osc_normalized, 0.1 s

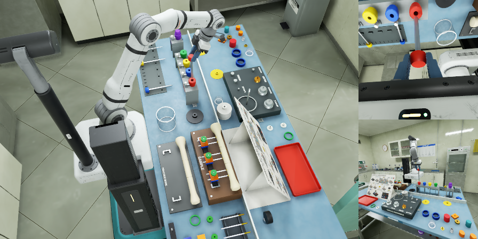R 300 -424 325, 0 47 -88, -100 0 0, 30. Base. Camera -826 -176 1466, 56 -8 -82, -21 -98 -5

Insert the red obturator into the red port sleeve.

[-0.001, 0.001, -0.025, 0.000, 0.000, 0.000, 0.98, 0.000, 0.000, 0.000]
